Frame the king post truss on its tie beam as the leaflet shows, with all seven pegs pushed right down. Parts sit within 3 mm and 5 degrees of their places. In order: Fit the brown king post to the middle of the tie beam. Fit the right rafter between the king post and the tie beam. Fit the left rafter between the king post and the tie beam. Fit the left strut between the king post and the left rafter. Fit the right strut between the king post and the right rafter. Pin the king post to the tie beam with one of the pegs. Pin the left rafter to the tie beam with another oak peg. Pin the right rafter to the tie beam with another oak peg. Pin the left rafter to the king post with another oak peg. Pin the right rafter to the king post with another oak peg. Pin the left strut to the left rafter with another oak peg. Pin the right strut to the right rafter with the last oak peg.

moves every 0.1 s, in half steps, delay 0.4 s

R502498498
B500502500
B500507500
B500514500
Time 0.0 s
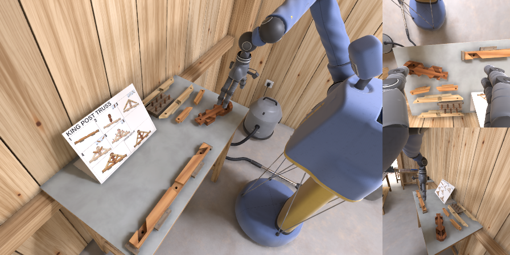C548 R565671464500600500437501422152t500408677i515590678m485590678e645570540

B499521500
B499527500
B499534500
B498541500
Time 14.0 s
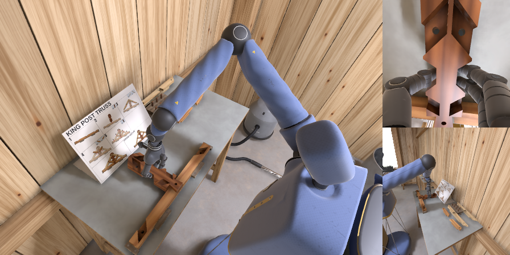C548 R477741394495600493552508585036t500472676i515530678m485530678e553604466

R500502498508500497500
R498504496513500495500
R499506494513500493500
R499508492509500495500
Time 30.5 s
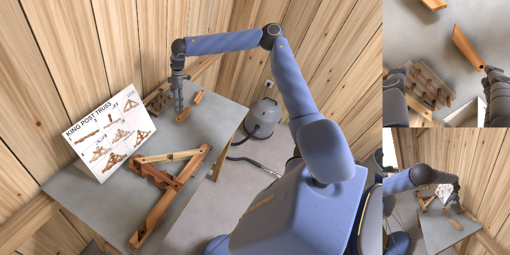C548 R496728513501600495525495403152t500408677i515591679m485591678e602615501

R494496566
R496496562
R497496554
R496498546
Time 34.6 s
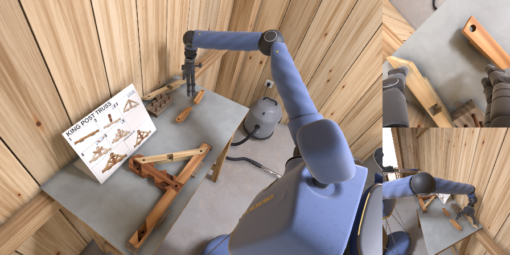C548 R514739560501600496526496404152t500408677i515591678m485591678e605624507

hold
R502498496
R502486496t500500501
R502474496
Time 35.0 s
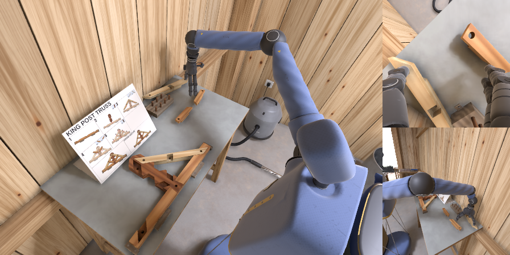C548 R517739561501600496526496404152t500409677i515591678m485591678e608624507

R500468496
R496468496t500504500i500495501m500496500
R490472495502500500500t500511499i500487500m500488499
R488480495502498500500m500489500
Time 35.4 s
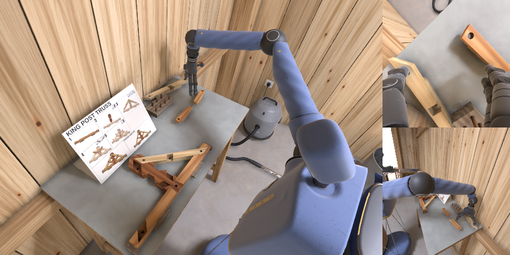C548 R518737561501600495526495403152t500409677i515591678m485591678e608624507

R488486495504496500500t500509499i500490499m500490499
R486490495504494500500t500508500i500489500m500489500
R487490493504494502500t500507500i500488500m500489500
R487492493506494503500t500506500i500488500m500488500e486498497
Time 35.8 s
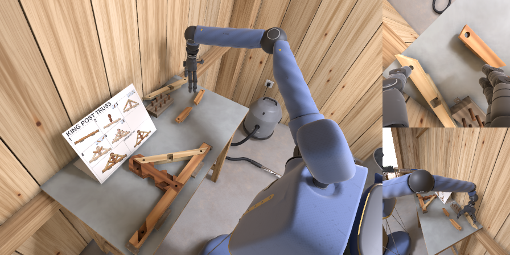C548 R516732561501600496526496403143t500416677i515582679m485582679e607621506

R486494495506494503500t500506500i500488500m500489500
R485494492504494500500t500507500i500488500m500489500
R487494493504494500500t500508500i500488500m500488500
R484494494506494503500t500509500i500488500m500488500e493516505
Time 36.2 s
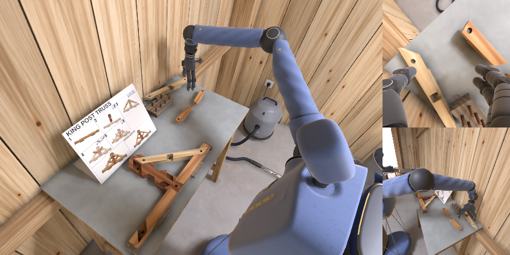C548 R513730560501600498530498405120t500426677i515568678m485569678e606620505

R486496495506496503500t500509500i500488500m500488500e497522508
R488496495504496502500t500509500i500488500m500488500e493520507
R487496493504494502500t500509500i500488500m500488500e492512503
R484496494506494503500t500509500i500495500m500490500e490508501
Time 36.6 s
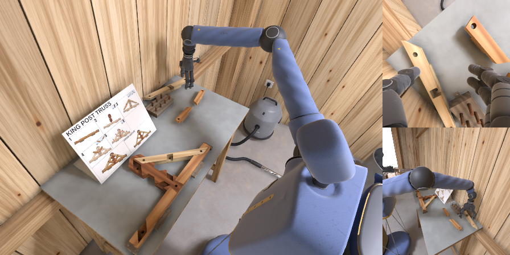C548 R510730560500600502534502406098t500434677i515554678m485556678e604618504

R485496492506494503500t500509500i500495500m500495500
R485496492504494502500t500511500m500497500
R486496495504494502500t500512500m500498500
R486496495506494503500t500503499i500497499m500496499
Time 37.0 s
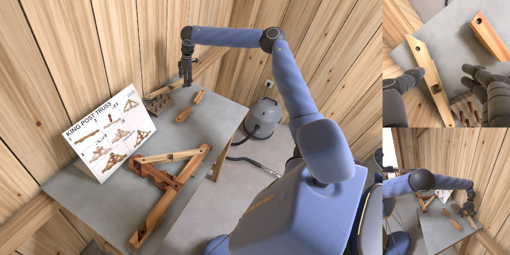C548 R507730559498600505538505408073t500445677i515540678m485542678e605620505

R485496492506494503500t500511498i500489498m500489498
R485498492504494502500t500503500i500499500m500498500e491518505
R486498495504494502500t500512498i500494499m500494499e493526509
R488498497506494503500t500499501i500505501m500506501e495526510
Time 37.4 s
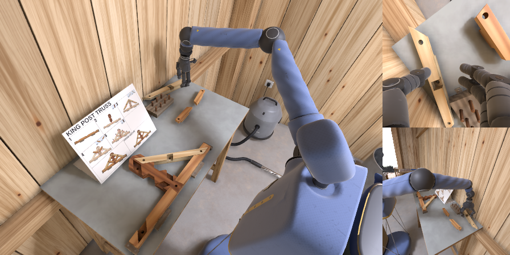C548 R503730559496600508542509410057t500458677i515537678m485537678e604620505

R486498495506494503500
R485498492504494502500
R483496492504494502500
R485498492506494503500
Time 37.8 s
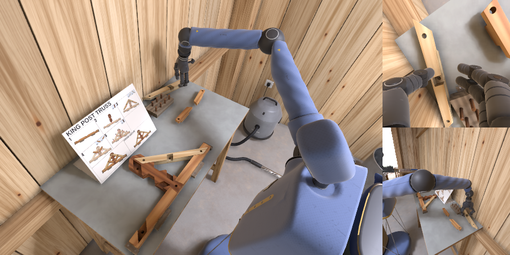C548 R500730558494599511546513412043t500466676i515532677m485531677e604622505

R486500495506494503500
R486498495504494502500
R482498494504494504500
R483498492506492505500e497520508
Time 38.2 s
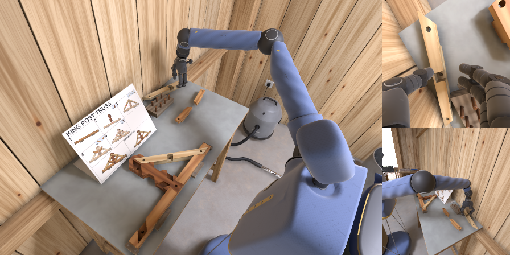C548 R497730558492599514549516415052t500462677i515536678m485537678e604623506

R485500492506492503500e499526510
R482500494506492505500e497526510
R478502494506492505500e495520506
R475502492508490505500
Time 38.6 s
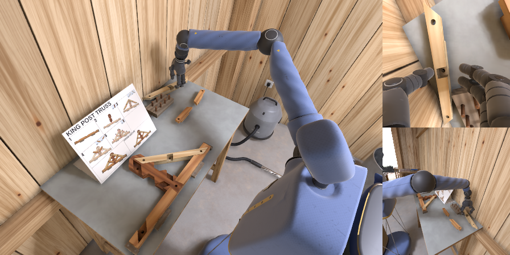C548 R493731557489598517553520418052t500462677i515536678m485537678e604623505

R465504491509486507500
R459510488511484509500
R467514491507488507500
R480512494
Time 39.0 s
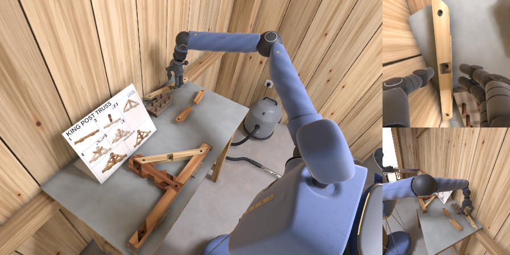C548 R489732556485597520557525422052t500462677i515536678m485537678e604626507

R492506497
R498500496
hold
hold
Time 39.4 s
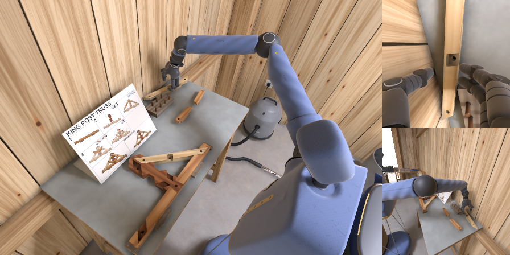C548 R481734555479595524563532429052t500462677i515536678m485537678e603628507

hold
hold
R500508496
R503520494500498500500
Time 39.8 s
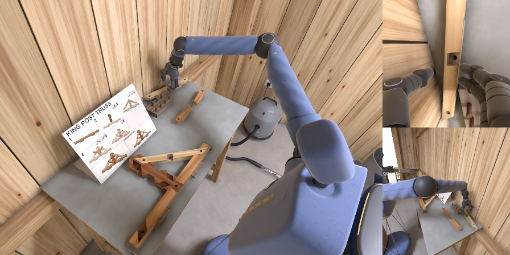C548 R480735555479595524563532429052t500462677i515536678m485537678e602629507

R503532494
R500536496500498502500t500505500i500496500m500496500
R500532496i500495500m500495500
R502520498t500505500m500495500
R500506498t500505500i500495500m500495500
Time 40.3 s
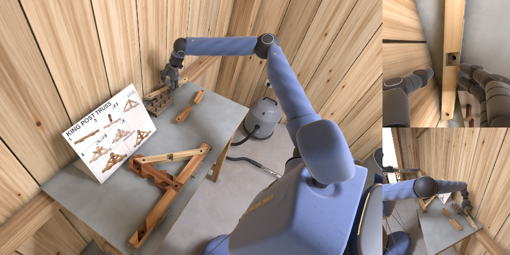C548 R480737555479595524563532429052t500462677i515536678m485537678e602630508

R500498496t500505500i500495500m500495500
Rt500505500i500499500m500495500
Rt500501500i500501500m500495500
Rt500507498i500495499m500496499
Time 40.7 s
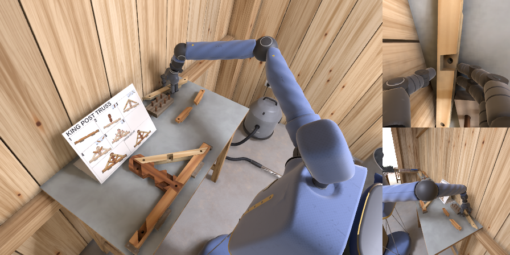C548 R481745555478595523564532430043t500467677i515532678m485533678e602634509

Rt500519493i500486496m500487496
Rt500529488i500477493m500478492
Rt500531487i500476492m500475491
Ri500475491m500474490
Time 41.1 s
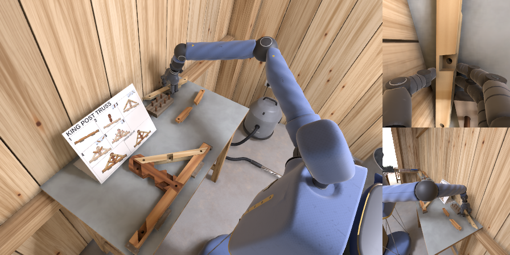C548 R481745554478595523564532430037t500470677i515530678m485529679e602634509

hold
hold
R500488498
R500476498
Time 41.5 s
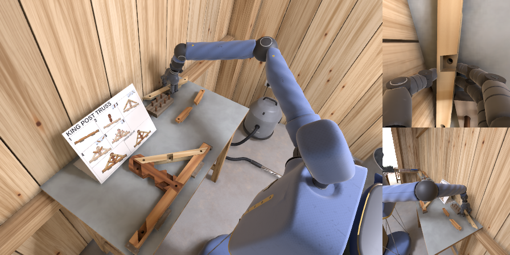C548 R481745554478595523564532430032t500474675i515528678m485529678e602634509

R500454496e497480494
R501434492502498500500
R506418475502494500500
R514414455500490500500
R525432428500488500500
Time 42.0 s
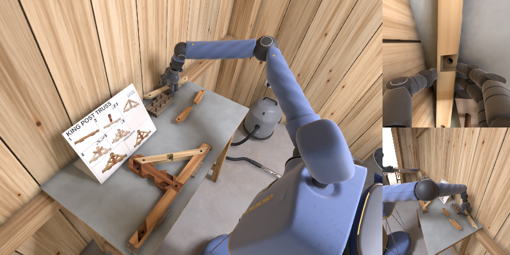C548 R480743555478595523564532430032t500474675i515528678m485529678e603634509

R531460407500486498500e542474498
R534482397500484498500e542480500
R532492393500484500500e540490504
R529498392498484500500e534496505
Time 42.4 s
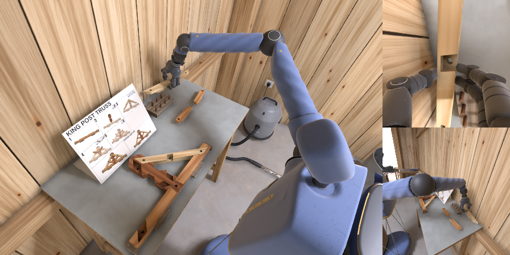C548 R482726548476594523567533434032t500474675i515528678m485529678e607625507

R525500392498484498500e524498502
R519498389500484498500e514496499
R515498389500484500500e508496499
R511498387498482500500e500494498
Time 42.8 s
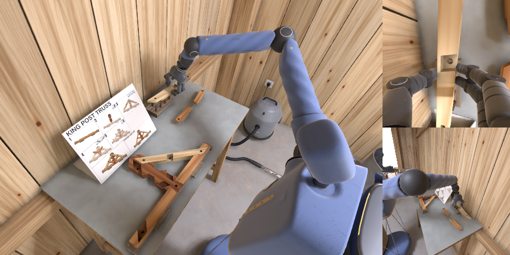C548 R490723527473594521574534442032t500474675i515528678m485529678e618620507

R507500388498482500500e490496497
R501500388498484500500e480494494
R497500389498484500500e473492491
R491498389498484500500e465490489
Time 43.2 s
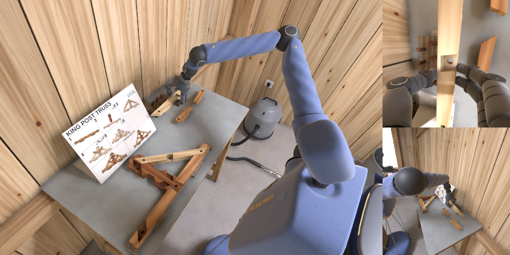C548 R494724503471594518581535452032t500474675i515528678m485529678e622617507

R487498388500484500500
R485498388500484500500t500527489i500474491m500473490
R483498390498484500500e448490481
R478498391498482500500e444488478
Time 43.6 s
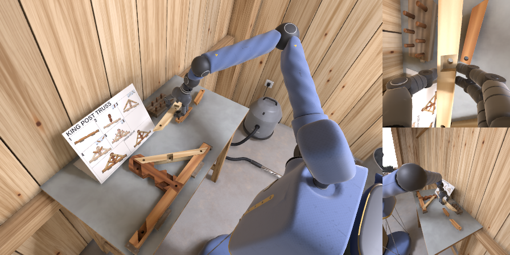C548 R494724480469594514586535462032t500474675i515528678m485529678e618614505

R476498393500482500500e438490476
R472498391500484500500e434492474
R472498393500484500500e433492469
R472496393500484500500e433492467
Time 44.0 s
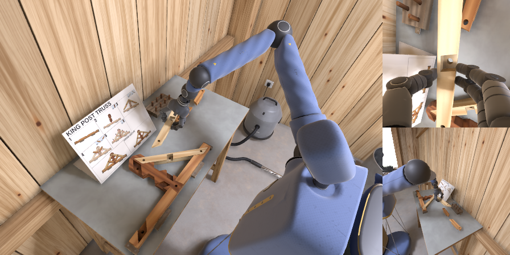C548 R490724457467594511590535472031t500474675i515528678m485529678e608611501

R474496393498484500500e433492465
R472498393498484500500e433494463
R472498395500484502500e432496459
R472500393500484502500e430498455
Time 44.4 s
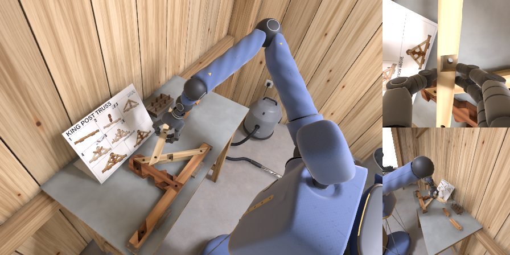C548 R484725434466594507592535484031t500474675i515528678m485529678e592607494

R472498391500484500500e432498455
R472498391500482500500e432500451
R472498391500482502500e435500449
R472498393500484502500e435502447
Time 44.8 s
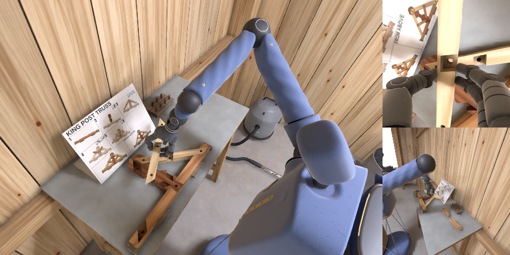C548 R478725411465594503594535495031t500474675i515528678m485529678e576604484

R472498395498484500500e437504446
R474504399498484500500e441508446
R477510405500486502500e443512448
R480520420500488502500e448520457
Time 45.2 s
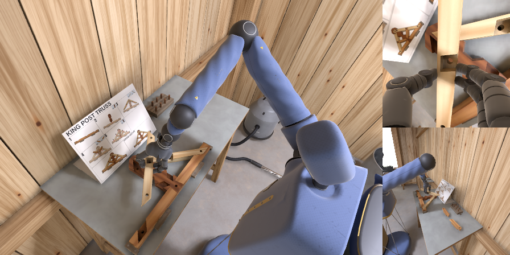C548 R473725391465594499594535505031t500474675i515528678m485529678e561603472

R485528442500490502500e459524470
R493528467e473524487
R497520486e484520498
R501510494e494514503
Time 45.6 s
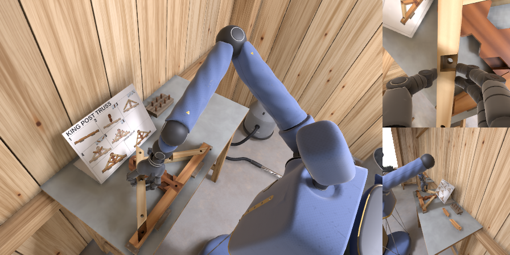C548 R466727367465594495592535517031t500474675i515528678m485529678e547603459

Re498508504
hold
hold
R500498498
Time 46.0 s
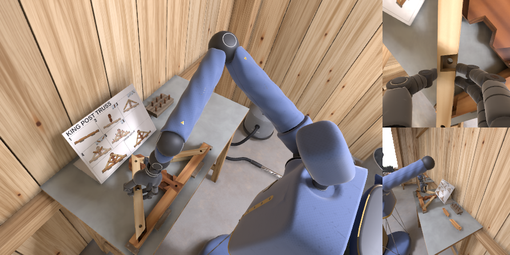C548 R465733361465593494591535520031t500474675i515528678m485529678e540607454

hold
R500498498
R500500498
hold
hold
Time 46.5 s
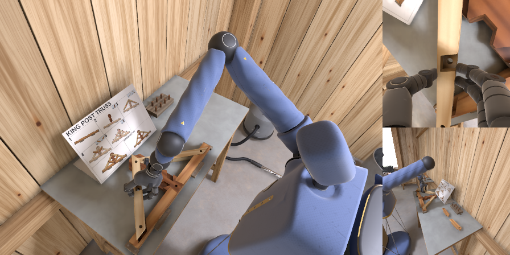C548 R465733361465593493591536520031t500474675i515528678m485529678e540608454

hold
R500510498500500496500
R500522496503500494500
R500528496
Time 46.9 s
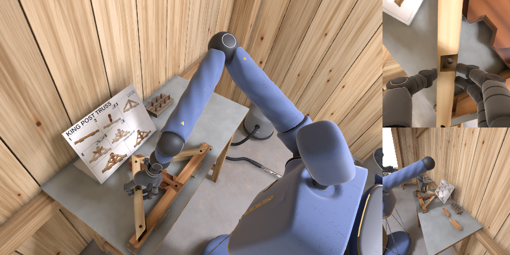C548 R465734361465593493591536520031t500474675i515528678m485529678e540608454

R500526496t500526490i500474490m500473489
R502518498
R506510499
R508504499
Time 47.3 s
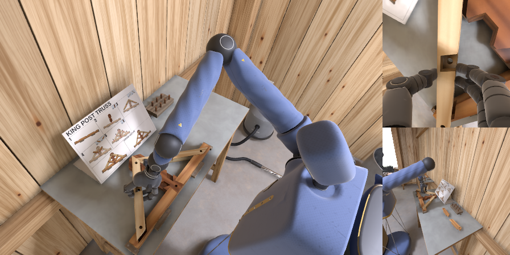C548 R465737361467594494592533520031t500474675i515528678m485529678e538610453

R508500499
R506498499500500498500
R504500498500500496500
R502504498503500490500e493500489
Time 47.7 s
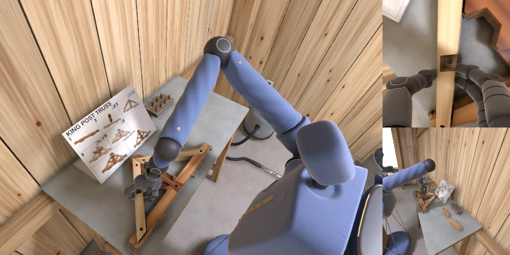C548 R465741361467594494592533520031t500474676i515528678m485528678e536613453

R500508496503500488500
R497508494503500488500
R496508496503500490500
R496508496
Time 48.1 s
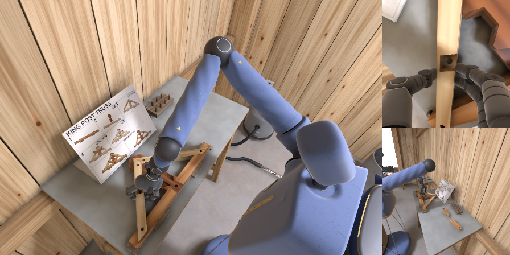C548 R466742362469595494593532520031t500474676i515527678m485527677e537613453

R498508498
R500504498
hold
hold
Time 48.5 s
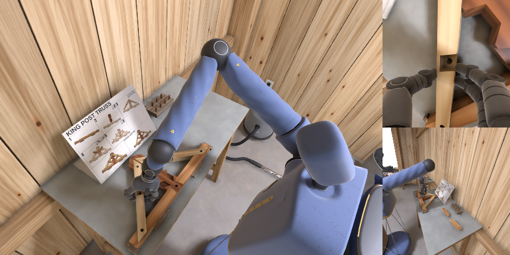C548 R466744361477597496595523520031t500473676i515527677m485527677e534613449

R500500498t500514495i500487496m500487496
Rt500499500i500499500m500499500
Rt500499500i500501500m500501500
Rt500498500i500503500m500503500
Rt500497500i500504500m500504500
Rt500494500i500505500m500505500
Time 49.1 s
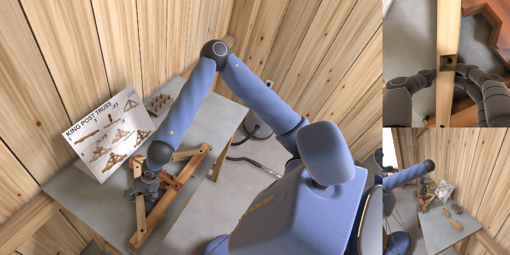C548 R466745361477597496595523521034t500471676i515528678m485528677e533614449

R500498496i500505500m500505500
Ri500503500m500502500
hold
hold
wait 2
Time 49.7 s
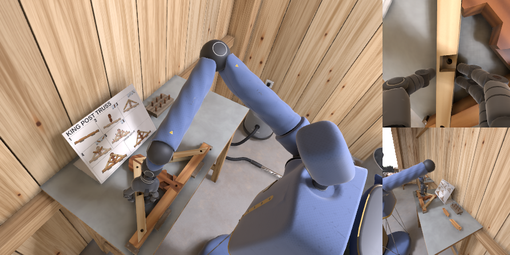C548 R466746362477597496595523520043t500467676i515532678m485532677e533614449

R500486498
R500470498
R502446502e522468504
R509434515500502498500t500502500i500498500m500498500e533458513
R519444554500508496500t500505499i500497500m500497500e548466539
R529464591501516494500t500502500i500498500m500498500e562482564
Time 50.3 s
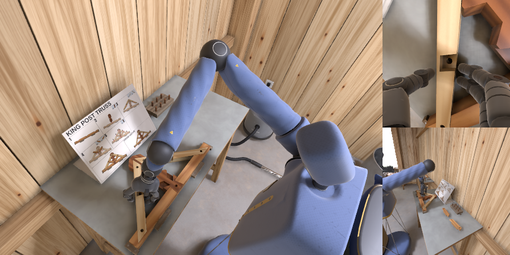C548 R466745361477597496595523520047t500465676i515534678m485534677e533614449

R535482614501518494500t500506499i500496500m500496500e567494575
R539490618501518494500t500499501i500500501m500500501e569500575
R541496616501520494500e569504573
R539498616501520492500e570506569
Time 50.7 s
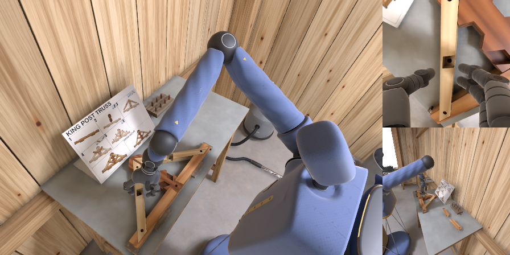C548 R468733367478597497596522518044t500466676i515533678m485533677e541606453

R539498618501520492500i500501500m500501500e570508565
R537498616501520494500t500499500e570510561
R539500616501520494500e571510557
R539498616501520492500e571510551
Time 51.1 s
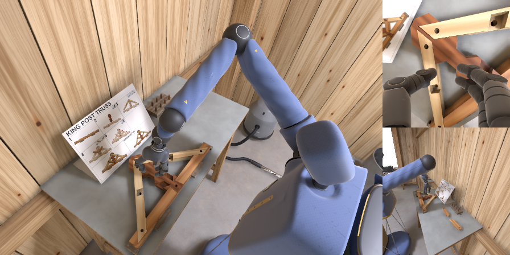C548 R476731392481598500598519504041t500468677i515531678m485531678e556605469

R539498618501518492500e572512549
R539498618501518494500e574514547
R537496616501520494500e570512541
R539498616501520494500e567514537
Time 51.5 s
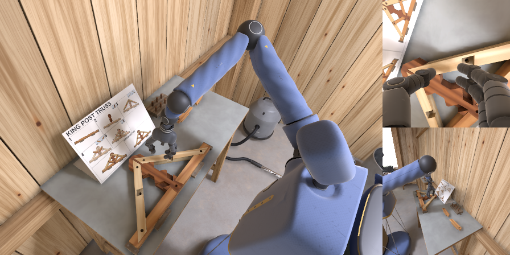C548 R484731418486599501598514489043t500467677i515532678m485532678e573606483

R537498616501520494500e563516534
R539498616501520494500e561516530
R539498616499520494500e558516528
R537496614499518494500e552516523
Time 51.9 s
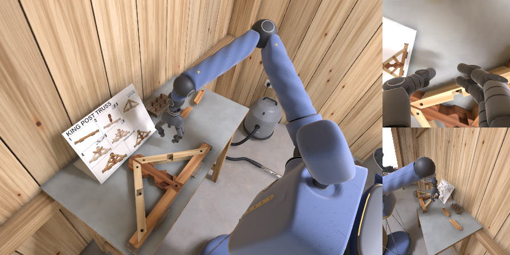C548 R493731445491600502596509475043t500466677i515532678m485532678e589608493

R534498606501516494500e542516520
R531502593500516496500e535516515
R525504573500512496500
R519508556500508496500
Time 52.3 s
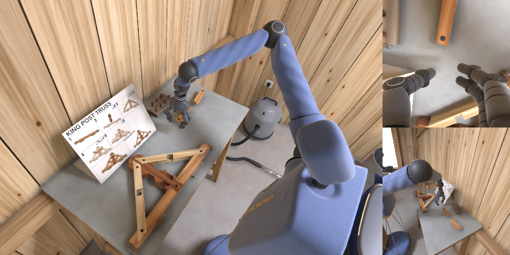C548 R501731471496600501592504461043t500466677i515532678m485532678e604611500

R511510535502506498500
R506510517
R504506504502500500500
hold
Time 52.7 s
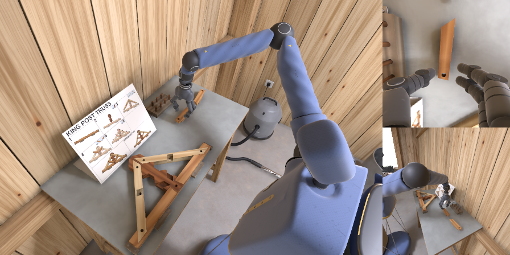C548 R508732491499600500587501451043t500466677i515532678m485532678e612614504

hold
hold
hold
R500496498
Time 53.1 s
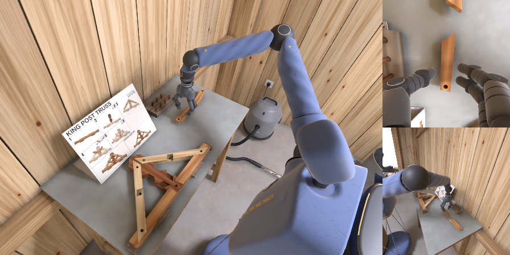C548 R510735497500600500586500449043t500466677i515532678m485532678e614616505

R500494496
hold
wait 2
R500508498
R500522498
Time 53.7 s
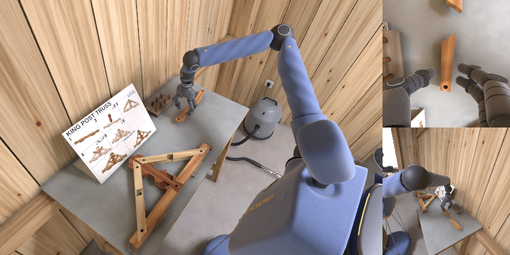C548 R510735497500600500586500449043t500466677i515532678m485532678e614616505

R500534498
R500540498t500505500i500495500m500496500
R500532498t500506500i500494500m500495500
R500520496m500495500e494510503
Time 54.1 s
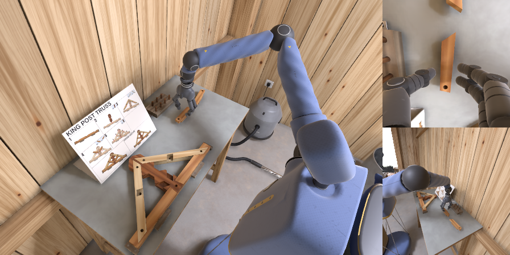C548 R510736497500600500586500449043t500466677i515532678m485532678e614616505

R500508496t500506500i500494500m500495500
Rt500506500i500494500m500495500
Rt500506500i500494500m500495500
Rt500501500i500499500m500495500
